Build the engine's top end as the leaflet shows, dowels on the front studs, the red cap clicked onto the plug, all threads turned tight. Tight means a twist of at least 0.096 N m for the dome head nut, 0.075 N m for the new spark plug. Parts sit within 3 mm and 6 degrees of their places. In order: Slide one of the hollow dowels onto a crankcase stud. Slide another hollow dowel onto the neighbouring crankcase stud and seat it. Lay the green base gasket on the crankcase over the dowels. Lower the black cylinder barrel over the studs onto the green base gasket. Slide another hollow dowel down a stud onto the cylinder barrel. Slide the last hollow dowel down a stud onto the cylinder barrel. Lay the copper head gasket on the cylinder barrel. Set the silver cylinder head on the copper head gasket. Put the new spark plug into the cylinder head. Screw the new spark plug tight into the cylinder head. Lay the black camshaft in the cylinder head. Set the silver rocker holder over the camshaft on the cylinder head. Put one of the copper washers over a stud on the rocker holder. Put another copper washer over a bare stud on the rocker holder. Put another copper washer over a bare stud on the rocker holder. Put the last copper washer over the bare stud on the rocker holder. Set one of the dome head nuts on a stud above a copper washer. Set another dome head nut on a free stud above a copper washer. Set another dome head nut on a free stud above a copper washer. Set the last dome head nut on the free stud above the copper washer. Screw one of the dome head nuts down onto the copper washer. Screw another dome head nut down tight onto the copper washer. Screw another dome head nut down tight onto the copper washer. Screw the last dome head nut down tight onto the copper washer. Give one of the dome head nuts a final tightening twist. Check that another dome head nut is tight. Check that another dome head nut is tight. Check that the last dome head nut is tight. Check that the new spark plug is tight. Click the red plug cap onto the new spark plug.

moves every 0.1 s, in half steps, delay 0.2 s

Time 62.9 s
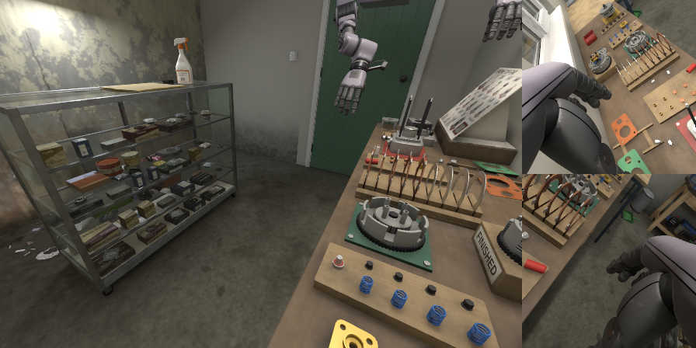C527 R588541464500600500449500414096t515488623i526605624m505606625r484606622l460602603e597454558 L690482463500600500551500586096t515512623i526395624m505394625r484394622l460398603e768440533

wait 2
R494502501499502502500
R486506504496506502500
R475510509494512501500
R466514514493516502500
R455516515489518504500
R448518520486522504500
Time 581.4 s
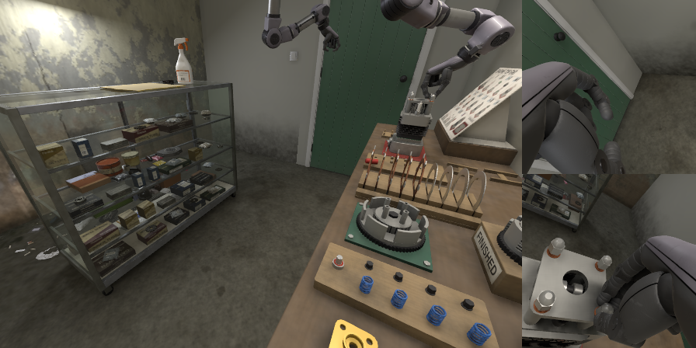C527 R665529473499600500448500586006t515535624i521557625m505555624r489540560l473538554e603460455 L605488634500600500406500467013t515473609i523434610m505457574r489460566l473463559e514472600

R499502502500608500500
R499502502501612498500m500493497r500501499l500501498
R499502502501610498500
R499502502501612498500
R499502502501612498500i499489496r500501499l500501499
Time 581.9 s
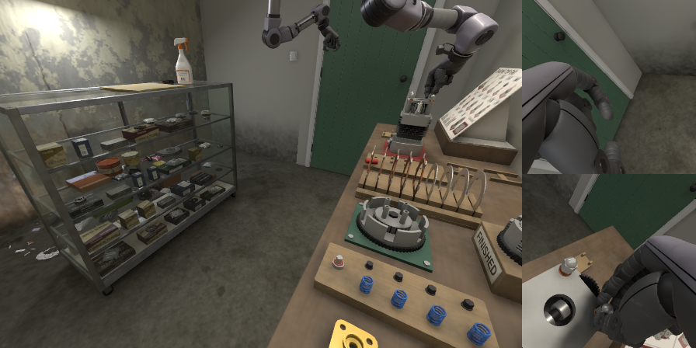C527 R665529473499600499529502596006t515535624i521557625m505555625r488541557l473539552e583464442 L605488634500600500406500467013t515473609i523434610m505457574r489460566l473463559e514472600

R499502502499610497500
R499502502499614497500
R501502503498610499500
R501502503498610499500
R501502503496612498500
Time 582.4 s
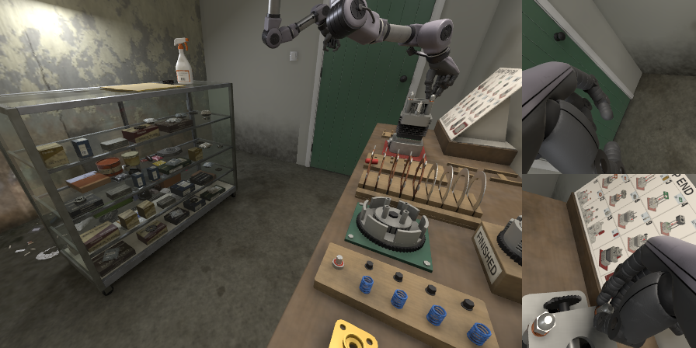C527 R665529473499600501599501513006t515535624i521557625m505555625r488543556l472540551e561473458 L605488634500600500406500467013t515473609i523434610m505457574r489460566l473463559e514472599

R501502503496610500500
R501502503497610501500
R501500503497612501500
R501500503499612502500
R501500503499612502500
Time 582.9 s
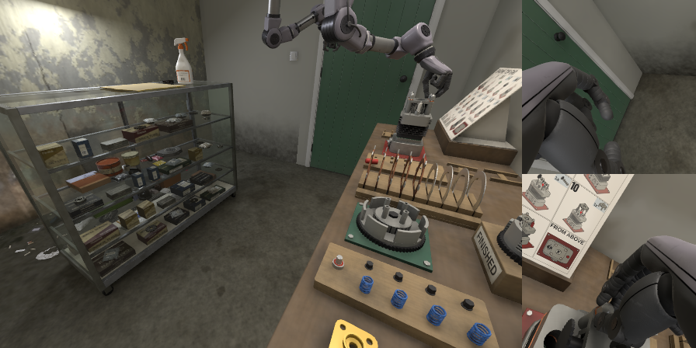C527 R665529473500600501569500428006t515535624i521557625m505555625r488543556l472540551e567474476 L605488634500600500406500467013t515473609i523434610m505457574r489460566l473463559e514472599

R501500503499610502500
R501500503499602502500
R501500503499590502500
R499500502499564502500m500491495
R499500502499530502500
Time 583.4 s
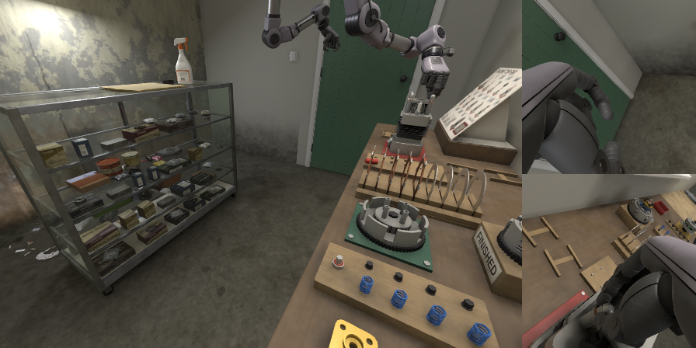C527 R665529473501600500467501406006t515536623i521557625m505556625r488543556l472540551e596465487 L605488634500600500406500467013t515473609i523434610m505457574r489460566l473463559e514472599

hold
hold
hold
Rt501509497i500494498m500495498
R501500503502498501500t499500500i500499500m500499500
R501500503502496501500t500499500i500501500m500501500
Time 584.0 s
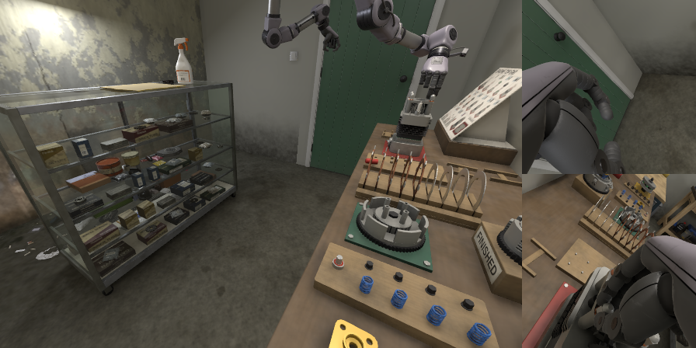C527 R665529473500600499449500414006t515535623i521557625m505556625r488543556l472540551e600463487 L605488634500600500406500467013t515473609i523434610m505457574r489460566l473463559e514472600

R501502503500494500500
R499502502500486500500t500499500i500500499m500501500
R500500500500474500500i500500499m500501500
R502500501500454500500t500495500i500504500m500506500
R502500501500434500500t500493500i501508499m500511499r500498505l500499504
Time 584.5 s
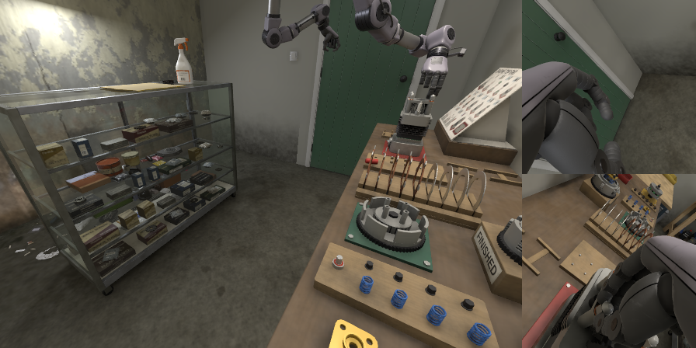C527 R665529473500600500459500409010t515534624i522560625m505558625r488543556l472540551e597464487 L605488634500600500406500467013t515473609i523434610m505457574r489460566l473463559e514472600

R499502502500418500500m500510499r500499505l501498506
R497502501500408500500t500498501i500503500m500505500r500499505l501498506
R498500499501404498500t500500501m500500501r500499505l500499504
R500500500501404498500m500498501r500499505l500500503
R498500499501404498500m500498500l500500502
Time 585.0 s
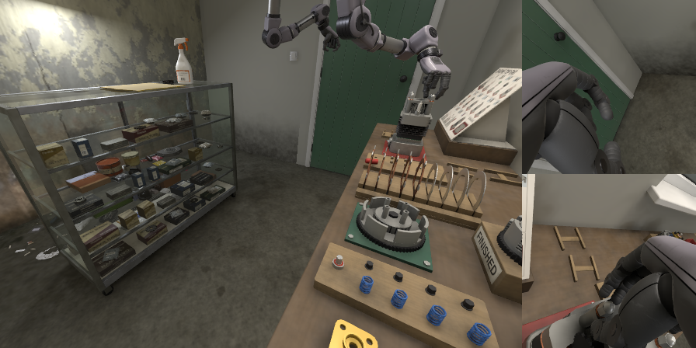C527 R665529474499600500534500406025t515527624i522567625m505568625r489541562l473538557e577472483 L605488634500600500406500467013t515473609i523434610m505457574r489460566l473463559e514472600

R498500499501404498500
R498500499501402498500
R498502499500406500500t500499500
R498502499500414500500
R498500499503424499500
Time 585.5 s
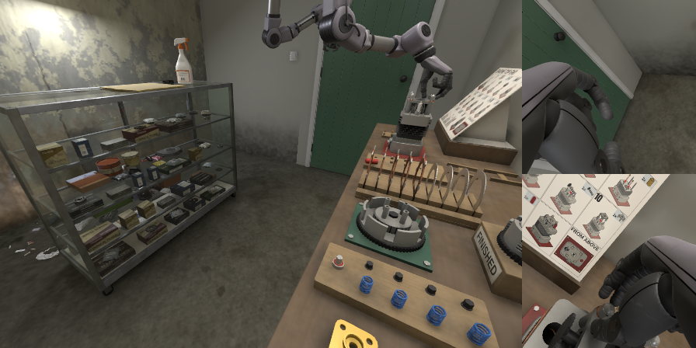C527 R665529474499600499595500468024t515528625i522567625m505566625r489540566l473538559e562475468 L605488634500600500406500467013t515473609i523434610m505457574r489460566l473463559e514472600

R499500497503456499500
R501500498503486499500
hold
hold
R500500500500500500500
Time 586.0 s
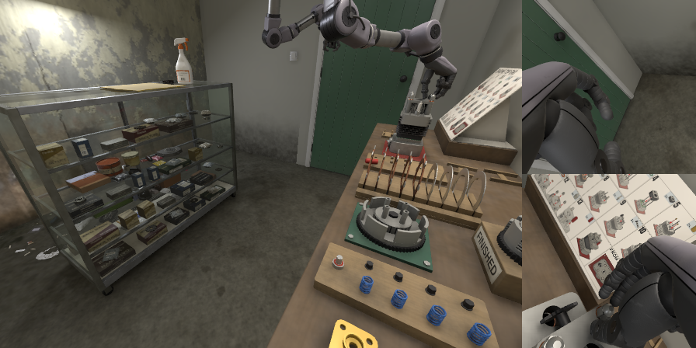C527 R665529474500600500600500504024t515527625i522567625m505566625r489540566l473538559e561473459 L605488634500600500406500467013t515473609i523434610m505457574r489460566l473463559e514472600

hold
Rt500504500i500496500m500497500
Rt500506500i500495500m500495500
Ri500495500
Rt500505500i500495500m500495500
Rt500505500i500495500m500495500
Rt500505500i499495500m500495500
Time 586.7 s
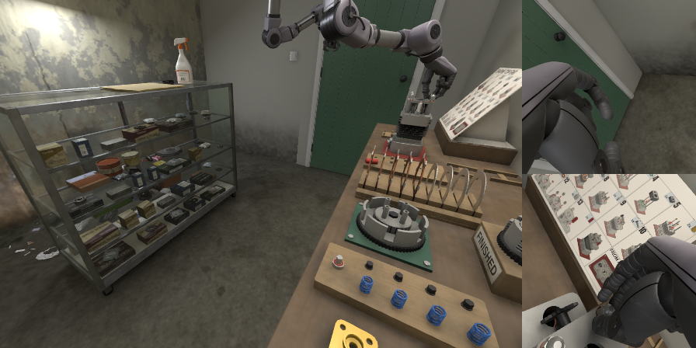C527 R665529474500600500600500504013t515533625i522561625m505561625r489540566l473538559e561473459 L605488634500600500406500467013t515473609i523434610m505457574r489460566l473463559e514472600

Rt500500499i499494500m500499500
R500502500t500500499i499494500
Rt500508498i500498499m500496499
Rt501517495i500496497m500493497r500500498l500500498
Rt502520494i500495497m500491496r500500497
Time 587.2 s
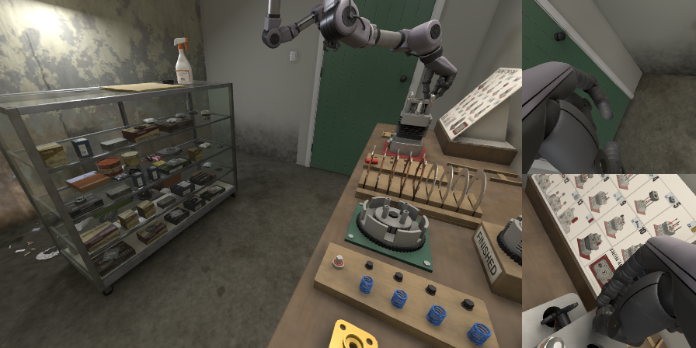C527 R665529474500600500600500504009t515533625i521555626m505559626r489540566l473538559e561473459 L605488634500600500406500467013t515473609i523434610m505457574r489460566l473463559e514472600

Rt502520493i499493497m500491495l500500497
R501500498500506500500t503521493i499491497m500489495r500500497
R501500498500514500500t503523491m500488494r500500497l500500498
R503500499500532500500i499490496l500500498
R503500499500554500500r500500497l500500498
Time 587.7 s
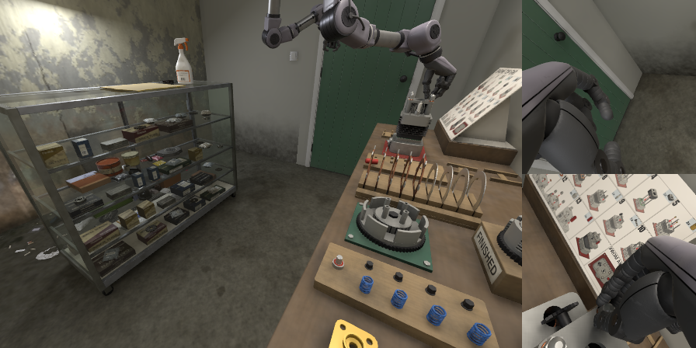C527 R665529474500600500600500500006t515536625i521555625m505558625r489540562l473538556e561473459 L605488634500600500406500467013t515473609i523434610m505457574r489460566l473463559e514472600

R503500499499572502500l500501498
R501500498497582501500
R501500498498586499500i499491496r500501498l500501498
R501500498498588499500
R501500498500584500500
